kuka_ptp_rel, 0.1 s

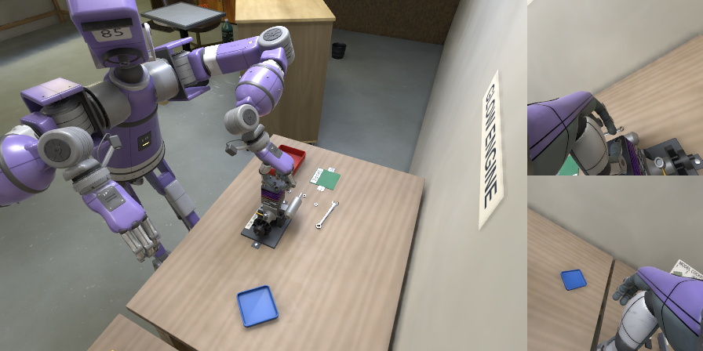R joints 121 80 -75 132 76 -83 53, 428 -273 261, -1 0 -100, 100 -1 -1, 69, tips 15 5 125, 21 89 125, 4 89 126, -12 89 122. L joints 135 34 -113 117 63 -80 107, 513 98 163, 0 -1 -100, -94 -34 0, 6, tips 18 -32 107, 19 -61 108, 7 -44 66, -10 -42 58. Torso joints 442. Base. Camera 876 -425 796, -46 58 -68, 79 61 -1

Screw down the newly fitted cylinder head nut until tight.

R: PTP_REL {A1 0.00, A2 -0.06, A3 -0.01, A4 -0.01, A5 -0.03, A6 -0.03, A7 0.04}
R: GRIP(69.1)
L: PTP_REL {A1 -1.32, A2 -3.43, A3 1.14, A4 -4.74, A5 4.60, A6 -5.83, A7 8.87}
L: GRIP(6.0)
L: SET_middle({middle_x 0.0, middle_y 0.0, middle_z 3.0})
L: SET_ring({ring_x 0.0, ring_y 1.0, ring_z 0.1})
